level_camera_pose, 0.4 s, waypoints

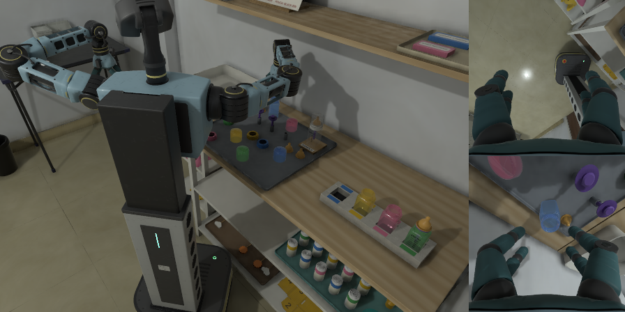R 214 713 1440, 3 97 23, -99 0 14, 63, tips 19 -40 131, 19 40 131, -19 40 131, -19 -40 131. L -526 604 1245, 0 100 0, 99 0 -17, 112, tips 19 66 131, 19 -66 131, -19 -66 131, -19 66 131. Base. Camera 893, 0 62 78, 100 0 0
R553678610503597523401500514063t500500500i500500500m500500500r500500500 L369651561500600500599500483112t500500500i500500500m500500500r500500500 B500500500

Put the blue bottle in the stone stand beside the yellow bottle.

R552689614501596527400500503064r500499500
